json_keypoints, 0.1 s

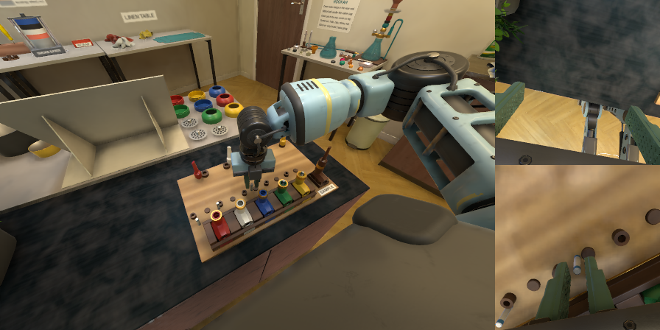R 478 -195 47, 1 0 -100, -34 -94 0, 17. L 438 272 262, 0 0 -100, 0 -100 0, 110. Base. Head -29 48. Camera 221 -38 468, 59 -32 -74, -48 -88 0
{"right": {"points": [477.3, -194.9, 167.2, 484.4, -177.6, 47.2, 471.6, -212.7, 47.2]}, "left": {"points": [437.6, 271.6, 381.5, 437.6, 206.5, 261.6, 437.5, 336.5, 261.5]}, "base": [0.0, 0.0, 0.000], "head": [-0.504, 0.837]}

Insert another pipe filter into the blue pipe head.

{"right": {"points": [477.3, -195.0, 167.2, 482.5, -182.3, 47.2, 473.1, -208.0, 47.2]}, "left": {"points": [437.6, 271.6, 381.5, 437.6, 206.5, 261.5, 437.5, 336.5, 261.4]}}
